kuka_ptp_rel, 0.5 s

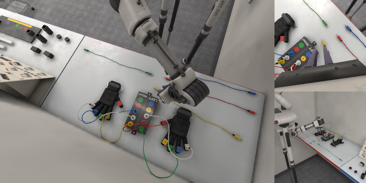R joints 27 109 -104 101 106 -99 0, 681 96 970, -15 -41 -90, -94 35 -1, 21. Torso joints 675. Base. Camera 873 119 1534, -21 -21 -95, -50 86 -7

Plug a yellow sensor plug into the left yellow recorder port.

PTP_REL {A1 -11.67, A2 -2.66, A3 -9.83, A4 -1.99, A5 -4.34, A6 -3.27, A7 -1.86}
